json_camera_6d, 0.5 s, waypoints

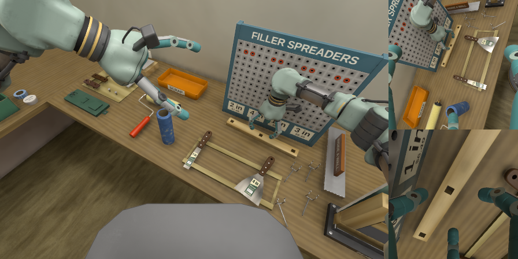R 291 -8 780, 1 62 79, -57 65 -50, 77, tips 0 -47 146, 40 23 146, -40 23 147. L -39 -97 396, 71 24 66, 20 83 -52, 142, tips 0 82 147, 71 -41 147, -71 -41 147. Base. Head 0 52. Camera 691, 0 -62 -79
{"right": {"position": [0.291, -0.008, 0.780], "rotation": [0.821, 0.447, -0.357, -0.571, 0.648, -0.503], "gripper": 0.077, "thumb": [0.000, -0.047, 0.146], "index": [0.040, 0.023, 0.146], "middle": [-0.040, 0.023, 0.147]}, "left": {"position": [-0.039, -0.097, 0.396], "rotation": [0.673, -0.506, -0.539, 0.203, 0.828, -0.523], "gripper": 0.142, "thumb": [0.000, 0.082, 0.147], "index": [0.071, -0.041, 0.147], "middle": [-0.071, -0.041, 0.147]}, "base": [0.000, 0.000, 0.000], "head": [0.000, 0.899]}

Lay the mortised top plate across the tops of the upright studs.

{"right": {"position": [0.291, 0.030, 0.831], "rotation": [0.821, 0.453, -0.348, -0.571, 0.647, -0.505], "gripper": 0.073, "thumb": [0.000, -0.045, 0.146], "index": [0.038, 0.023, 0.147], "middle": [-0.038, 0.023, 0.147]}, "left": {"position": [-0.039, -0.096, 0.396], "rotation": [0.673, -0.507, -0.539, 0.203, 0.827, -0.524], "gripper": 0.142, "thumb": [0.000, 0.082, 0.147], "index": [0.071, -0.041, 0.147], "middle": [-0.071, -0.041, 0.147]}, "base": [0.000, 0.000, 0.000], "head": [-0.001, 0.899]}
